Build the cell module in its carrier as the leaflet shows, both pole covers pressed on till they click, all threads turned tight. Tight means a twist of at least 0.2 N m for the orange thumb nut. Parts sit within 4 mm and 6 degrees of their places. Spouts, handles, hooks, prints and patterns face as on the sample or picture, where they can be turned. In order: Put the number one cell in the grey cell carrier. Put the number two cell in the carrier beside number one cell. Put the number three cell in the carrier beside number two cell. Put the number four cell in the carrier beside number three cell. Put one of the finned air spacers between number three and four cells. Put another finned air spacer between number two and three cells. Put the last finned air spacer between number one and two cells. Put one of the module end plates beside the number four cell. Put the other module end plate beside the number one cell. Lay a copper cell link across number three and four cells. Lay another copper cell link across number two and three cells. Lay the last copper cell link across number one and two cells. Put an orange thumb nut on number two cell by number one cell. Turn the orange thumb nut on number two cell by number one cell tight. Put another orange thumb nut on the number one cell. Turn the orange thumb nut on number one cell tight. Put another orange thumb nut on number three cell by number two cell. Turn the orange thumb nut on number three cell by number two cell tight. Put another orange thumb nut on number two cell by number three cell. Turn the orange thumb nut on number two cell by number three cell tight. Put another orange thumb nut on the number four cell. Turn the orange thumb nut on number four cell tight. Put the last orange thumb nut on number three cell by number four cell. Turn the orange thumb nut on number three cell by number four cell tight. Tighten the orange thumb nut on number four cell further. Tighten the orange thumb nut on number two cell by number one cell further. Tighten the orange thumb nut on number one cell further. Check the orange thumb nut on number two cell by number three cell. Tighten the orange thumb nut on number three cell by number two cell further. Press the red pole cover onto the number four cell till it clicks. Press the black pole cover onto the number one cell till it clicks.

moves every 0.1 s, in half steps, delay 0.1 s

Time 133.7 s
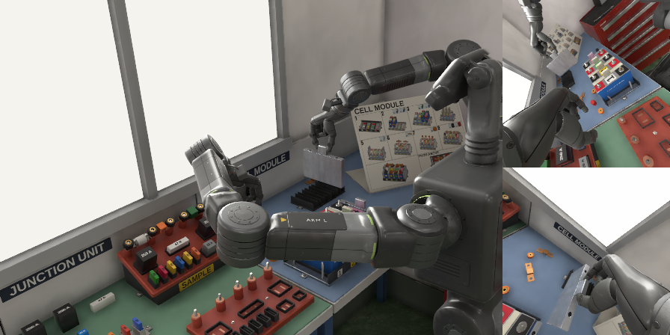C524 R542652617500600500431500572015t515527624i515568625m506545563r489543556l478542551e638594610 L485664548500600500428500431024t515481624i515426626m506457574r490460566l478461559e485626460

R470480387e446466462
R468482386499500501500e441468458
R468486386e437472454
R469490388e435474450
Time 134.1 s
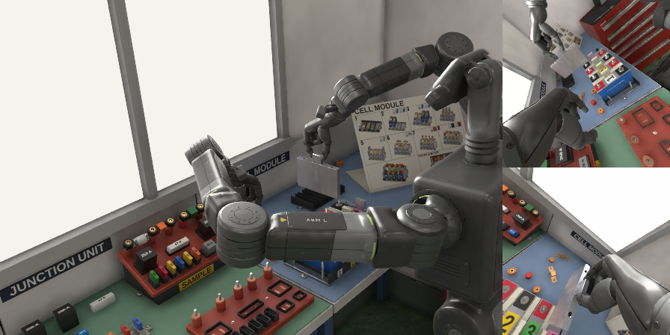C524 R535649594500600500431500572015t515527624i515568625m506545563r489543556l478542551e627587603 L485664548500600500428500431024t515481624i515426626m506457574r490460566l478461559e485626460

R468494386e432478444
R469500388e432482441
R469506388e430488437
R472520391e429496436
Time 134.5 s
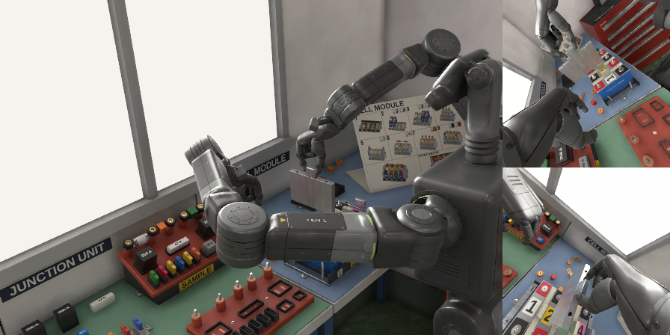C524 R528649571500600500431500572015t515527624i515568625m506545563r489543556l478542551e613582592 L485664547500600500428500431024t515481624i515426626m506457574r490460566l478461559e485626460

R475538399e425518449
R481564426e427552485
R489582455e430584515
R498580482e448586528
